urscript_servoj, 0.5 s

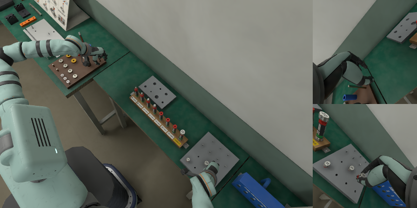R joints 57 97 -53 119 79 -58 69, 507 -359 907, 1 1 -100, 100 0 1, 3, tips 13 28 104, 14 49 105, 6 38 53. L joints 51 96 -38 113 92 -67 59, 520 377 953, 0 0 -100, -100 1 0, 17, tips 13 -19 104, 13 -60 106, 5 -37 62. Torso joints 188. Base. Camera 245 -327 1836, 31 33 -89, 72 -69 0
servoj([0.9874, 1.6873, -0.9230, 2.0783, 1.3862, -1.0200, 1.1984]) # right
rq_move(246) # right
set_thumb([0.013, 0.028, 0.104]) # right
set_index([0.014, 0.049, 0.105]) # right
set_middle([0.006, 0.038, 0.053]) # right
servoj([0.8873, 1.6722, -0.6560, 1.9808, 1.6089, -1.1669, 1.0358]) # left
rq_move(201) # left
set_thumb([0.013, -0.019, 0.104]) # left
set_index([0.013, -0.060, 0.106]) # left
set_middle([0.005, -0.037, 0.062]) # left
set_torso([0.188])
set_base([0.000, 0.000, 0.0000])

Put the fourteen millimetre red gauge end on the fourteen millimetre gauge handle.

servoj([1.2725, 1.4114, -0.9376, 2.1351, 1.5107, -1.5004, 1.5538]) # right
rq_move(255) # right
set_thumb([0.014, 0.039, 0.101]) # right
set_index([0.014, 0.040, 0.102]) # right
set_middle([0.006, 0.038, 0.052]) # right
servoj([0.8858, 1.6732, -0.6560, 1.9812, 1.6086, -1.1643, 1.0350]) # left
rq_move(200) # left
set_base([0.000, 0.000, -0.0001])
